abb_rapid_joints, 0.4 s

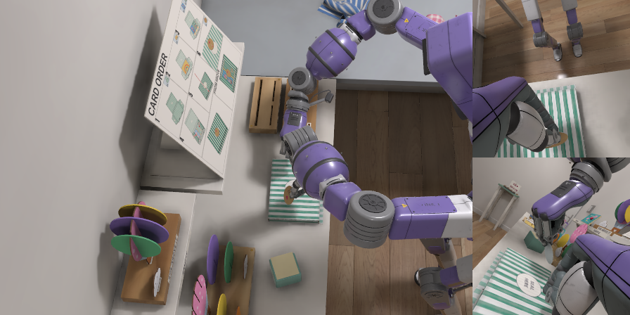R joints 126 43 -122 84 0 38 77, 555 -69 74, 7 45 -89, 14 88 45, 0, tips 21 44 80, 17 48 124, 6 44 74, -10 40 66. L joints 136 19 -113 86 -71 73 89, 544 58 100, 51 26 -82, 72 39 57, 0, tips 15 -42 124, 17 -53 125, 6 -45 63, -10 -43 56. Torso joints 364. Base. Camera 475 878 1596, 14 -52 -84, -99 -11 -9
T_ROB_R: MoveAbsJ [126.3,42.9,-122.3,84.3,0.0,37.9,77.3], vmax, fine, tool0;
T_ROB_R: g_MoveTo 0.0;
T_ROB_R: Set_thumb [21.5,44.1,80.2];
T_ROB_R: Set_index [17.2,47.7,124.2];
T_ROB_R: Set_middle [5.8,43.8,74.4];
T_ROB_R: Set_ring [-10.1,40.3,66.3];
T_ROB_L: MoveAbsJ [136.1,18.9,-113.0,86.4,-71.5,72.9,89.5], vmax, fine, tool0;
T_ROB_L: g_MoveTo 0.0;
T_ROB_L: Set_thumb [15.2,-42.1,123.9];
T_ROB_L: Set_index [16.5,-52.6,124.8];
T_ROB_L: Set_middle [6.4,-44.9,63.0];
T_ROB_L: Set_ring [-10.5,-43.0,56.1];
Set_torso [364.0];
Set_base [0.0,0.0,0.0];

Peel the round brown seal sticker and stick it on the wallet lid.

T_ROB_R: MoveAbsJ [125.0,40.9,-121.6,81.9,0.4,38.0,77.1], vmax, fine, tool0;
T_ROB_R: Set_thumb [21.5,44.2,80.1];
T_ROB_R: Set_index [16.9,47.7,124.1];
T_ROB_R: Set_middle [5.8,43.8,74.3];
T_ROB_R: Set_ring [-10.1,40.3,66.2];
T_ROB_L: MoveAbsJ [135.2,16.2,-113.3,90.2,-77.8,70.3,81.2], vmax, fine, tool0;
T_ROB_L: Set_thumb [17.1,-52.8,120.0];
T_ROB_L: Set_index [18.3,-43.3,121.9];
T_ROB_L: Set_middle [6.4,-44.8,63.2];
T_ROB_L: Set_ring [-10.5,-42.1,56.8];
